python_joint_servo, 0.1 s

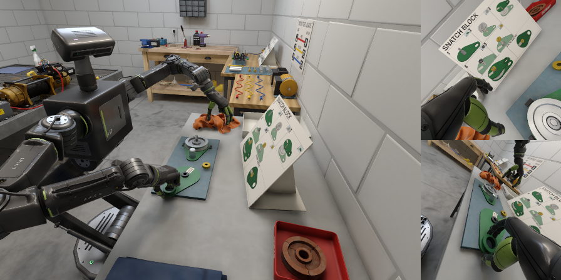R joints 75 78 -80 124 109 -45 -34, 379 -198 25, 8 17 -98, 35 92 18, 43, tips 16 20 124, 24 77 125, 7 78 125, -10 40 58, -21 40 53. L joints 117 53 -107 110 82 -63 46, 509 197 128, -1 0 -100, -97 25 1, 80, tips 15 1 124, 23 -94 125, 6 -94 126, -10 -40 66, -21 -39 59. Torso joints 272. Base. Camera 609 -769 575, -12 86 -50, 99 15 2
right.servo_j([1.307, 1.368, -1.394, 2.165, 1.894, -0.786, -0.595])
right.gripper.move(0.043)
right.move_thumb(0.016, 0.020, 0.124)
right.move_index(0.024, 0.077, 0.125)
right.move_middle(0.007, 0.078, 0.125)
right.move_ring(-0.010, 0.040, 0.058)
right.move_little(-0.021, 0.040, 0.053)
left.servo_j([2.049, 0.932, -1.861, 1.914, 1.427, -1.093, 0.799])
left.gripper.move(0.080)
left.move_thumb(0.015, 0.001, 0.124)
left.move_index(0.023, -0.094, 0.125)
left.move_middle(0.006, -0.094, 0.126)
left.move_ring(-0.010, -0.040, 0.066)
left.move_little(-0.021, -0.039, 0.059)
torso.move(0.272)
base.move(0.000, 0.000, 0.000)

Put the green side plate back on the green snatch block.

right.servo_j([1.302, 1.370, -1.393, 2.162, 1.909, -0.785, -0.618])
right.gripper.move(0.028)
right.move_thumb(0.020, 0.068, 0.102)
right.move_index(0.021, 0.051, 0.118)
right.move_middle(0.006, 0.050, 0.115)
right.move_ring(-0.010, 0.041, 0.057)
right.move_little(-0.021, 0.041, 0.052)
left.move_thumb(0.015, 0.001, 0.125)
left.move_middle(0.006, -0.095, 0.126)
